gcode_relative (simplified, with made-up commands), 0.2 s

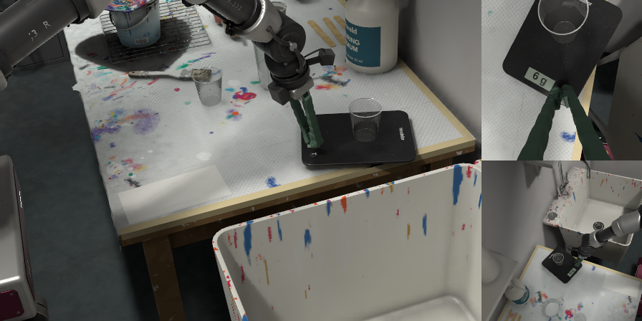R 701 260 60, 24 10 -96, 36 -93 0, 0. Camera 289 -914 979, 17 77 -61, 95 -29 -9

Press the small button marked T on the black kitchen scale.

G91 G1 X-5.4 Y-2.7 Z31.5 A0.0 B0.0 C0.0 S40.0
